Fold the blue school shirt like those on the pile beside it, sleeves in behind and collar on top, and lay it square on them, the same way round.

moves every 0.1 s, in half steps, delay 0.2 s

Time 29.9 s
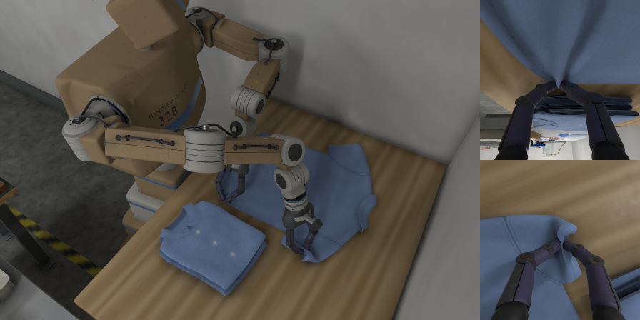C548 R539731379520593468415500448001t500494647i500511648e476645390 L485731422480590462588500453002t500507647i500488648e520656496

Rt500520488i500470483 Lt500473484i500538476
Rt500527483i500461475
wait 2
R498492502 L498496502
R498482502 L498490502
R498474502t500524486i500465479 L498484502
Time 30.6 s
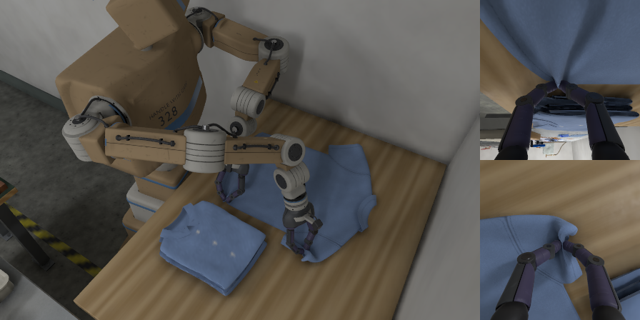C548 R539731379520593468415500448000t500495646i500511647e477645391 L485732422480591462588500453000t500506646i500490647e520656496

R496470504498498500500t500523486i500466480 L498482504
R499466508498496500500i500465479 L501480506
R501466512498494498500t500524486 L501480508502500500500
R504464516498494498500t500524485i500464478 L501478510
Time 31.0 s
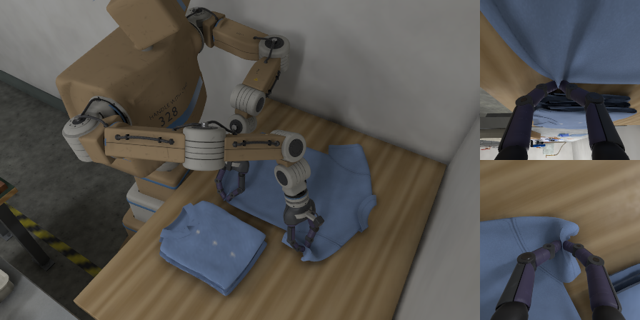C548 R539727379520592468415500447000t500495646i500510647e476642391 L486729422480591463588500453000t500506646i500490647e520654496

R504462518498492498500t500525485 L501478510502500498500
R506460521496488496500t500525484i500463477 L503476512502500498500
R509460527496486496500t500526484i500462476 L505476513504500498500
R511462531494484497500 L508478517
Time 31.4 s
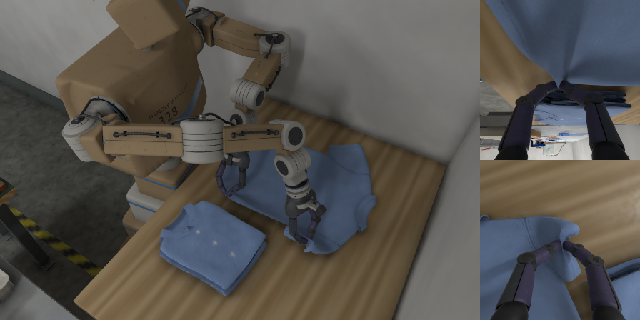C548 R541720382523592467418500442000t500495646i500510647e475637392 L486725424481591464588500453000t500506646i500490647e521651497

R514466535493482495500 L508480519504500500500
R516468538493480493500 L508480521506500497500
R516472540493478493500 L509482523506500497500
R517474542493476493500 L509484523506500497500
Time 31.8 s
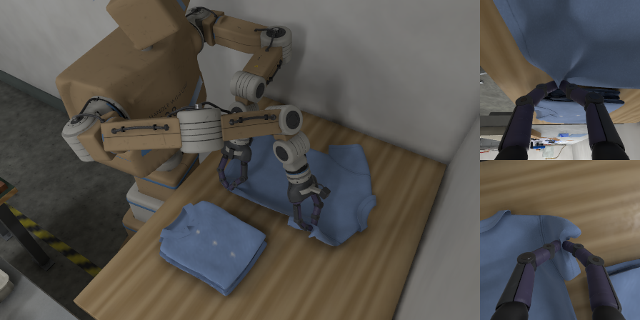C548 R544713388529590467425500434000t500495646i500510647e475633394 L488721426482592466588500453000t500506646i500490647e522648499

R517478546495474492500 L513486525506500497500
R519482546495474492500 L511488525506500497500
R519486544493474491500 L511490525506500497500
R517492542493476491500 L509492523506500497500
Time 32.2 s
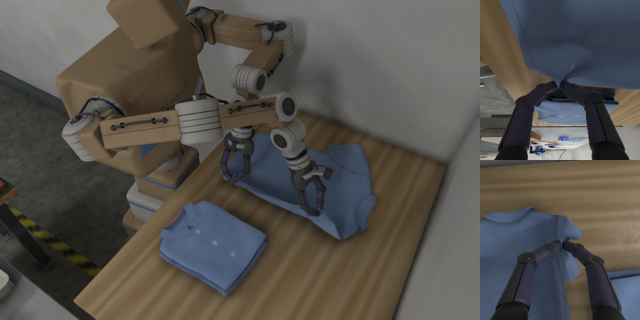C548 R548708396539586468437500422000t500495647i500510647e474630397 L490718431484594469588500453000t500506646i500490647e523645501

R516496540495478490500 L508494521506500497500
R516498536497478492500 L508498521506500497500e505490510
R514500535497480492500 L508500519504500498500e503488510
R512502533497482492500 L506500517504500498500e503492508
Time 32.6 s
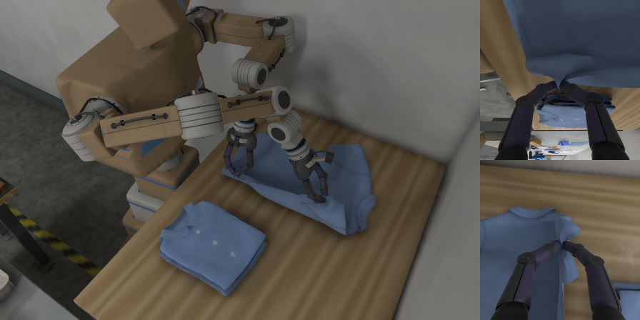C548 R552707405549582472451499413000t500495647i500510647e475629399 L493717436485595473588500453000t500506646i500490647e524643503

R511504529497484492500 L506500515504500498500e503498506
R509504523499486494500 L505500513
R506504517500490496500 L503502510502500498500
R503502510500494498500 L501500506
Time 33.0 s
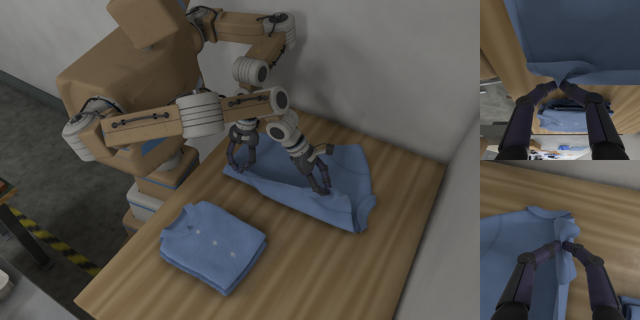C548 R556707413557579478465499407000t500495647i500510647e475630400 L495718440487596476588500453000t500506646i500490647e524641505

L498498502502500500500
hold
hold
hold
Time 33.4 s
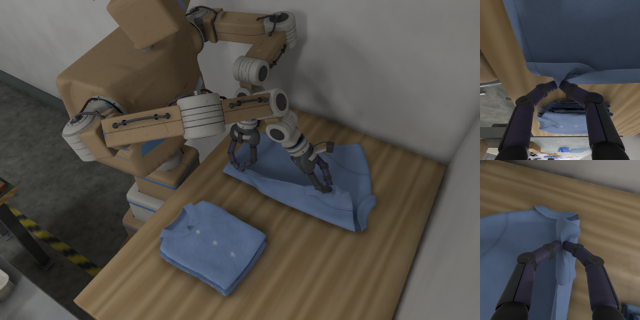C548 R557708415559578480468500405000t500495647i500510647e475630401 L496718441488596476588500453000t500506646i500490647e525641505

hold
hold
R498496498
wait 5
R499502506500498498500 L498500504
R503506510500494498500 L501502508498500500500
R506510515500492496500 L503504510
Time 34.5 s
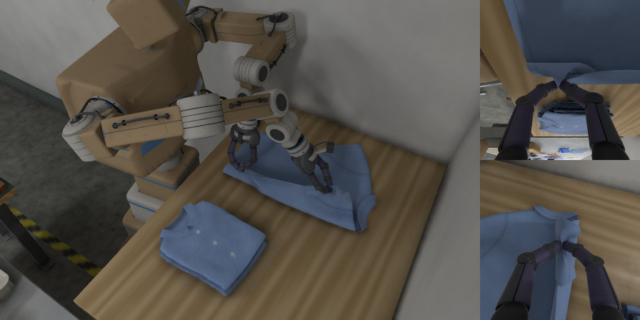C548 R557708414559578480468500405000t500495647i500510647e475630400 L496718441487596477588500453000t500506646i500490647e524641505

R506512517500492496500e508526495 L503506512
R506518517500492496500e509534493 L503508512
R506522517500490496500 L503510512498500500500
R506524519499488494500 L503512512
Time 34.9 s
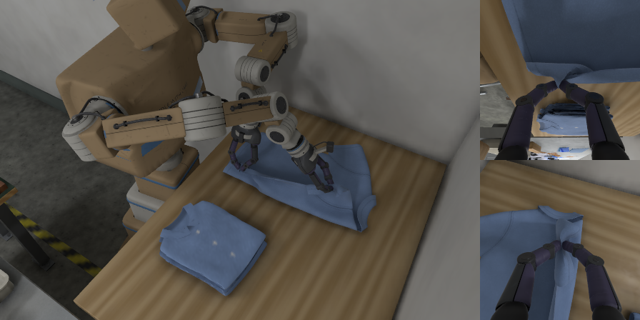C548 R559711417562577483472500404000t500495647i500510647e476633400 L496719443487596476588500453000t500506646i500490647e526642507

R506526519499488494500 L503514512498500502500
R506528517499488494500 L503514512
R505530513499488494500e505532493 L503514510
R503530512499490494500e505540487 L501514508498500500500
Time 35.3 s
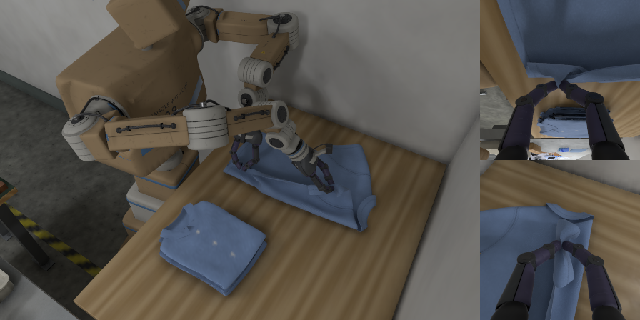C548 R561716421565575487480500402000t500495647i500510647e477638400 L498722445487596475588500453000t500506646i500490647e527645510

R501528510500490496500e505536489 L501514506
R501526508500490496500 L501512506498500500500
R501524506500490496500 L498510504
R498520502500492496500 L498510502
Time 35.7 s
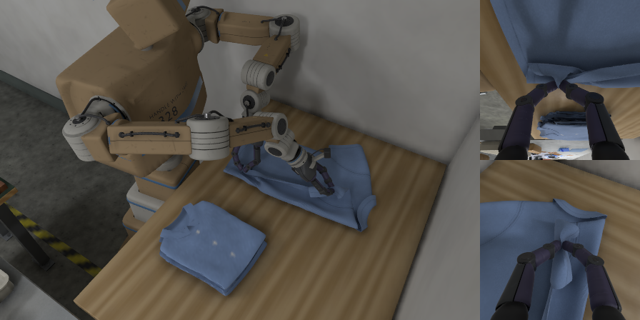C548 R562723424568573491487500401000t500495647i500510647e478644398 L498726446486595474588500453000t500506646i500490647e529647512

R498514500500494496500 L498506500
L498502500
R498500500
hold
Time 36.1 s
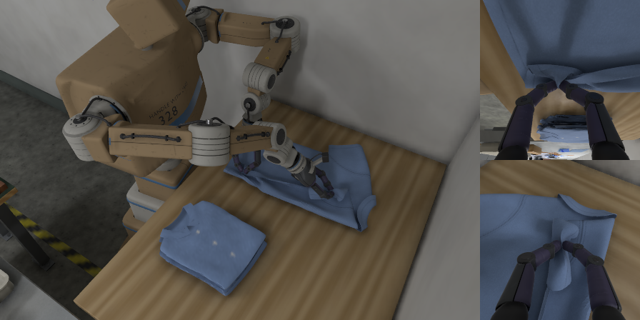C548 R563728425571571495493500400000t500495647i500510647e478648397 L499728447486595473588500453000t500506646i500490647e529649513

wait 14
R493492495500502502500 L496494498498500500500
R491484489500506502500 L495490494496500502500
R488478485500508502500 L493486491494500503500
R488476481500510502500 L491484489494500503500
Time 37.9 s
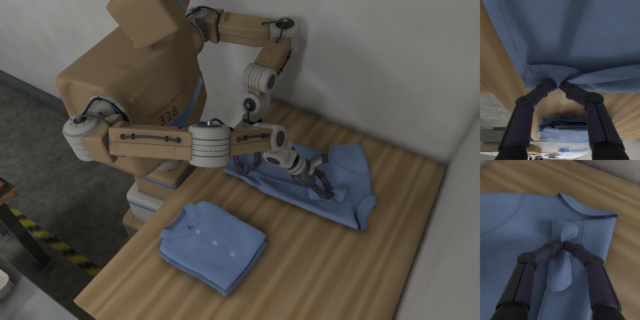C548 R562727424570571495492500400000t500495647i500510647e478647396 L498728447485595472588500453000t500506646i500490647e529649513

R485472477500512504500 L491482487492500503500
R485466475500512504500 L490480485492500505500
R483464474501514506500 L488478483492500505500
R483462472501514506500 L488478481492500505500
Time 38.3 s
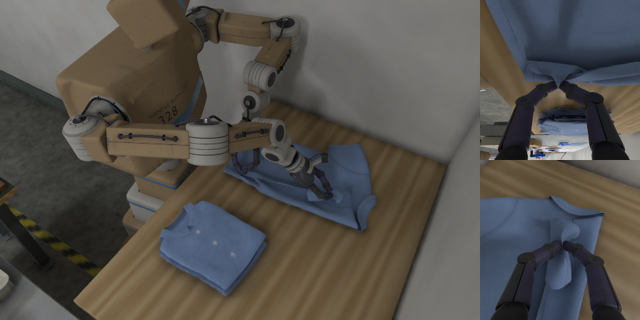C548 R561723420569572491486500401000t500495647i500510647e477644395 L497725444484594469588500453000t500506646i500490647e529649514

R483460470501516506500 L486478479490500505500
R483458470501520506500 L485480477489500505500
R483462470501520508500 L485482477489500505500
R481468470501520508500 L486486479489500505500
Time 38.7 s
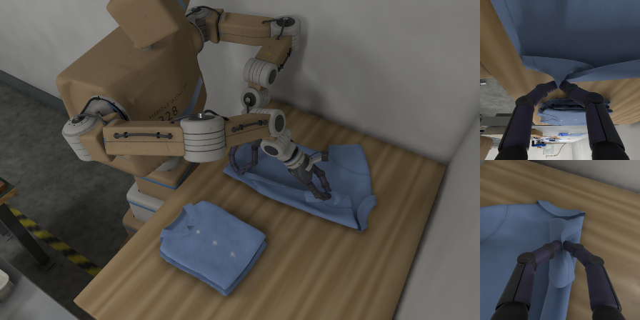C548 R557716414565575484476500403000t500495647i500510647e476638393 L495721440480591463588500453000t500506646i500490647e529649514

R480476468503520506500 L486492479489500505500
R480484468503518506500 L488498479489500505500
R483492470501518506500 L490502481490500505500
R485498471501518506500 L488506483490500505500
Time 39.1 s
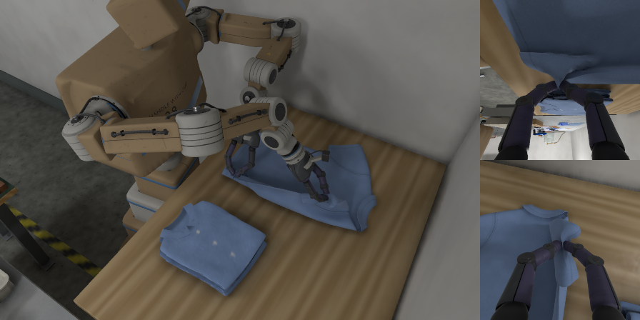C548 R554710407558578476462500407000t500495646i500510647e475634392 L492719435477587456588500453000t500506646i500490647e530651515

R485504475502514504500 L491508487492500503500
R486504479502512504500 L493506491494500503500
R491502489500508502500 L493502495
R496498496
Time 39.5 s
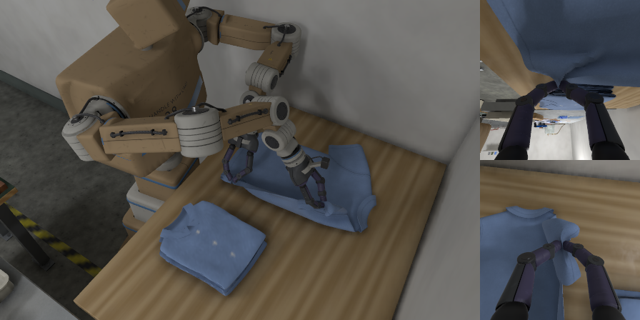C548 R550710401552581471451500413000t500495646i500510647e474634391 L490720431474583451588500453000t500506646i500490647e530656515

L498498502498500500500
hold
L498498500
hold
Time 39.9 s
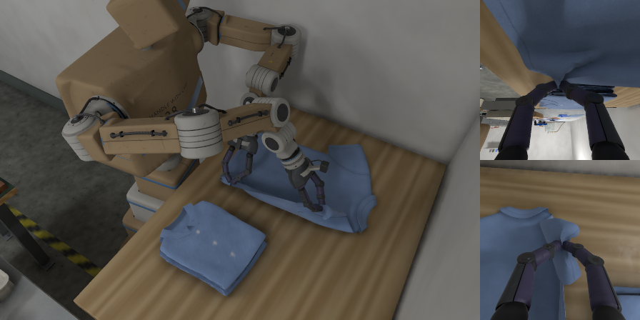C548 R550710400550581470449500414000t500495646i500510647e474634391 L490721431473582449588500453000t500506646i500490647e530657515

hold
hold
L498498500
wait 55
R498504504500496498500 L498500502502500498500
R501510508500494498500 L501502506
R501516512500490498500 L503504508504500498500
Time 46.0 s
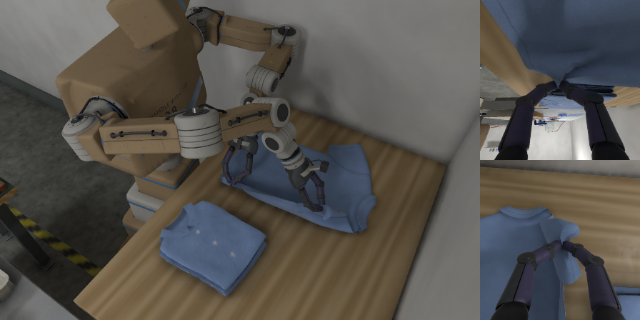C548 R550710400551581470449500414000t500495646i500510647e474634391 L490721431473582449588500453000t500506646i500489647e530657515

R504520516500488498500 L503506512
R504522516498486496500 L503508512504500498500
R506522517498486496500 L505510513506500497500
R508524519497484494500 L505510513506500497500
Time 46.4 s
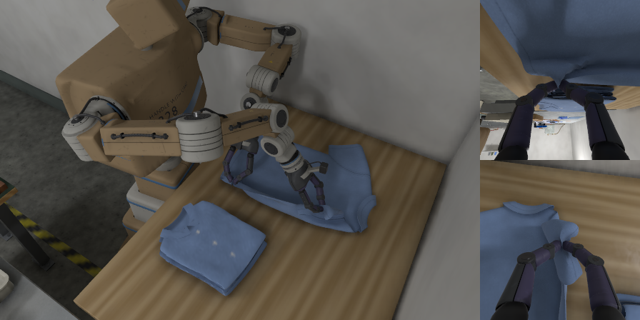C548 R551714402554580473455500411000t500495646i500510647e475636391 L491722432474583451588500453000t500506646i500489647e530657515

R508526521499484494500 L506510515506500497500
R509526525499482492500 L506510517506500497500
R509524527499480492500 L506508517508500495500
R511520527497480492500 L506508515508500495500
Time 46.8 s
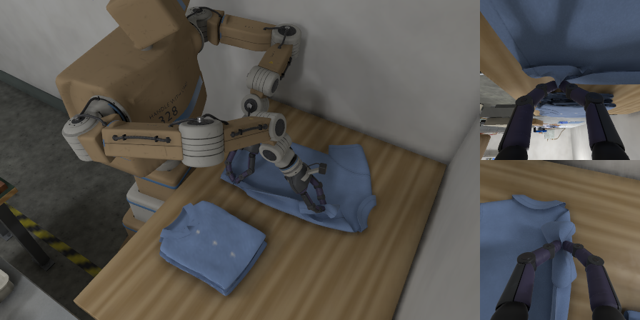C548 R554721407560577479467500405000t500495646i500510647e476640390 L493725436476586455588500453000t500506646i500489647e530657516

R511518527497482492500 L506508515508500495500
R511516527499484494500 L508508515508500497500
R511512527500484496500 L506506515508500497500
R511512525500484496500 L506504515506500495500
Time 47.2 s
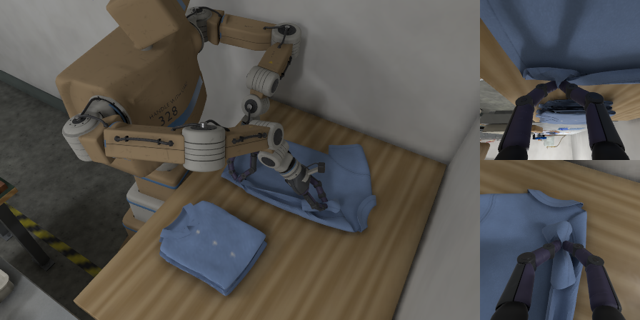C548 R556725412565574485478499402000t500495646i500510647e476643390 L494727439478589459588500453000t500506646i500489647e530656516

R508510521500486496500 L503502514506500495500
R508506517502490496500 L503502512506500497500
R506504515502492498500 L501500508
L500500504502500500500
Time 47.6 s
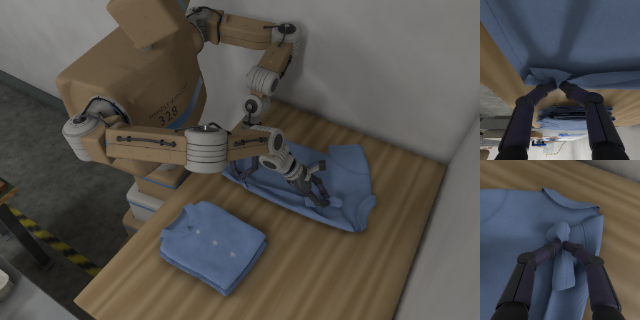C548 R559728417568573492489499401000t500495647i500510647e477646391 L496729442481591463588500453000t500506646i500489647e530655516

R498500504500498498500 L498498502
hold
hold
hold
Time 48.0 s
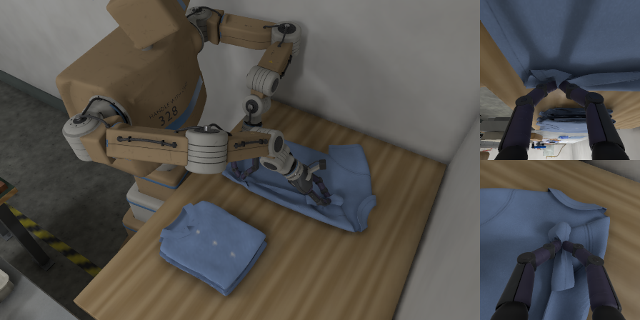C548 R560728419569572494491500400000t500495647i500510647e477647391 L496729442481591464588500453000t500506646i500489647e530655516

R498496500
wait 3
R498498504t500521486i500468480 L498498504502500498500t500478487i500533480
R501498510t500504495i500487492 L501498506t500496495i500513492
R501498512t500485499i500509499 L501498506504500498500t500515499i500491499
R501496512t500480500i500517500 L499498506t500520500i500484500
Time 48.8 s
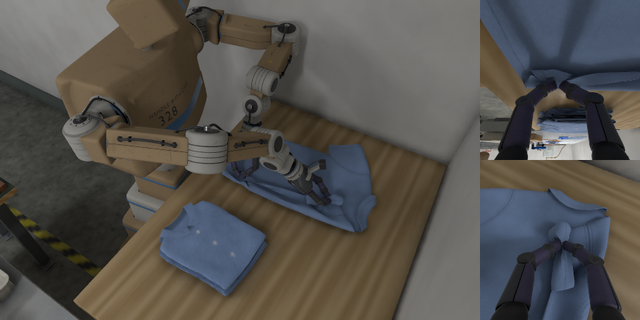C548 R560728420569572494491500400000t500493646i500509646e477647392 L497729443481592465588500453001t500507646i500490646e530654516

R499496510t500479501i500521502 L499496506504500498500t500520501i500481502
R499498510t500491500i500512501 L499496506504500498500t500509501i500489501
R501498510t500498500i500504500 L498498504t500502500i500496500
R501496512t500501500 L500498504504500498500t500499500
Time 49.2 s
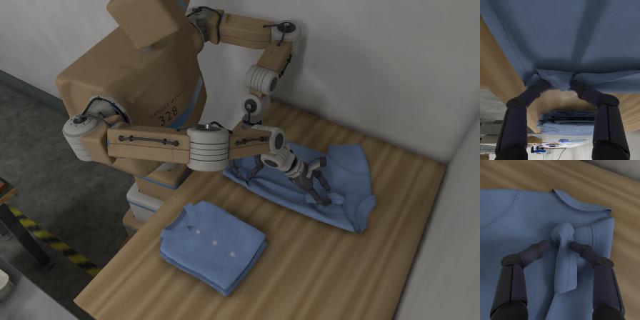C548 R561728422569572494491500400036t500473646i500525646e477647394 L497729444483593467588500453035t500527646i500475647e530653515

R501496512i500499500 L501498506t500499500
R501498510 L499496506504500498500t500498499i500504499
R501498510 L499498506t500494499i500509498
R501496510 L499498506504500500500
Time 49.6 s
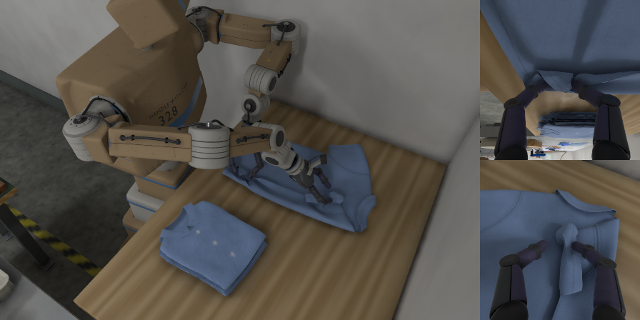C548 R562729424569572494491500400037t500473646i500526646e478648396 L497729445484594469588500453036t500527646i500474646e530652514

R499496510 L499498506504500498500
R499498512 L499496506504500498500i500502500
R501498512 L501498506504500498500i500500501
R501498510 L501498506i500499501
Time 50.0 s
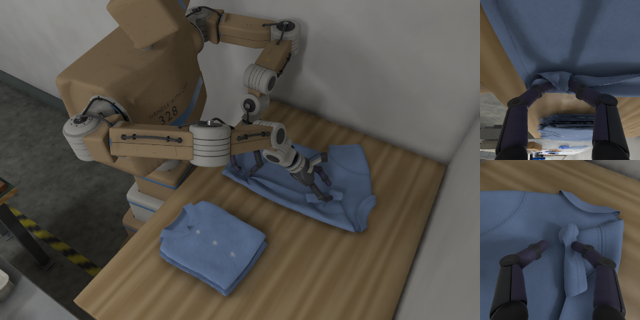C548 R562729426569572494491500400037t500473646i500526646e478649398 L497729446485595471588500453023t500521645i500482645e529652514

R499496506 Lt500500501i500498501
hold
R498496500
hold
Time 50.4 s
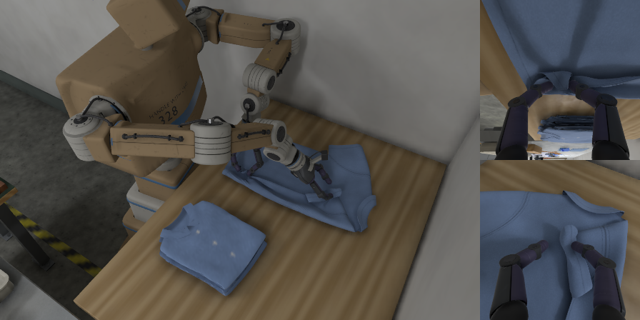C548 R563729428569572494491500400037t500473646i500526646e479649400 L498729447485595472588500453024t500521645i500481646e529651514

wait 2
R496498504 L498498504502500498500
R497498510 L499498506506500497500
R498498514500498498500 L499498508508500497500
R500498516 L501498510508500497500
R498498520500498496500e501520508 L501498512508500495500
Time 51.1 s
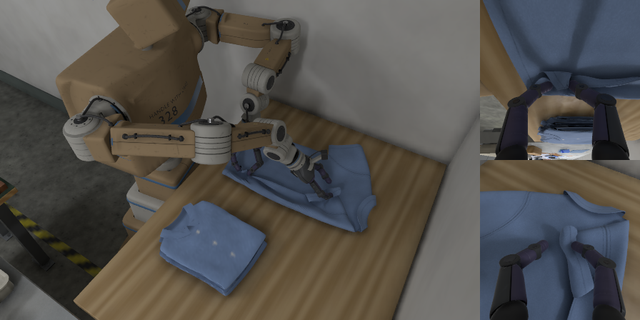C548 R563729429570572494492500400037t500473646i500526646e479649401 L498729448486596475588500453025t500521646i500480646e529650512

R498498522500498496500e501522508 L502498514508500495500
R498500522500498496500e501518506 L502498514510500495500e495480490
R500498522500496496500e501516510 L502496514510500495500e491472487
R499498524500496496500 L503496514510500495500e493478489
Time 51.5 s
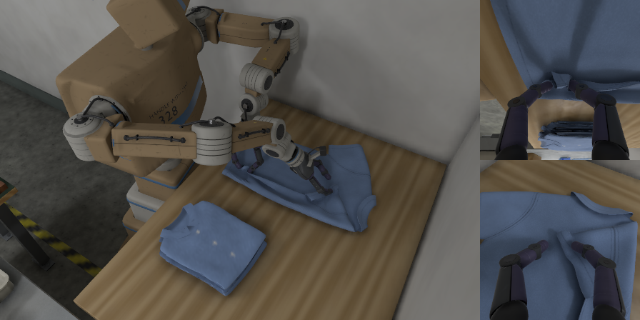C548 R563729434571570495493500400037t500473646i500526646e479652403 L499729451489597480588500453025t500521646i500480646e528647511

R499496526500496496500 L503496514510500495500e495478490
R499498526500496496500 L504498516510500495500t500505500i500494501
R501496524501496494500 L503496514510500495500
R500494522501494494500 L503496514508500495500
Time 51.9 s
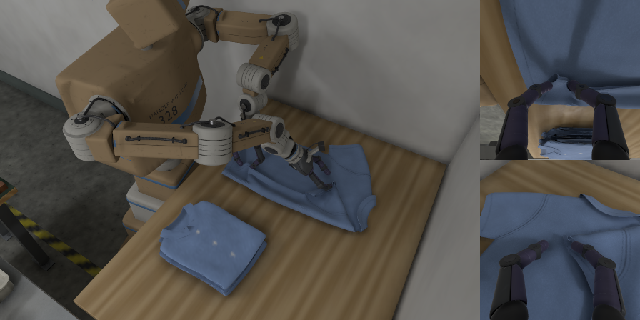C548 R564729439573568497496500400037t500473646i500526646e479654405 L500729454493599486588500453025t500522646i500480646e526643508

R498494520500494496500e500512502 L503494512508500495500e493482493
R498494520500496496500e500516502 L503494512508500497500e491476493
R500496516500496496500e500516502 L501496510506500497500e493480495
R500494514 L501496508504500498500
